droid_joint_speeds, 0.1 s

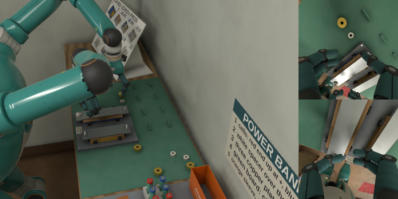R joints 134 40 -94 116 -75 70 -16, 363 26 893, 0 1 -100, 44 -90 -1, 20, tips 0 -19 129, 12 18 131, -12 18 131. L joints 144 60 -119 107 -63 62 14, 485 138 904, -1 -1 -100, 68 -74 0, 54, tips 0 42 142, 12 -29 131, -12 -29 131. Torso joints 395. Base. Camera 331 -1036 1690, 20 79 -58, 97 -24 1

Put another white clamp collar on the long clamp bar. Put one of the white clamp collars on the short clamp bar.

[-0.09, 0.45, -0.23, -0.31, 0.09, 0.03, -0.10, 0.80, 0.000, 0.000, 0.000, 0.000, 0.000, 0.000, 0.000, 0.000, 0.000, -0.11, -0.03, -0.03, -0.18, 0.01, -0.02, -0.07, 0.71, 0.000, -0.042, -0.026, 0.000, 0.000, 0.000, 0.000, 0.000, 0.000, 0.006, 0.000, 0.000, 0.00]
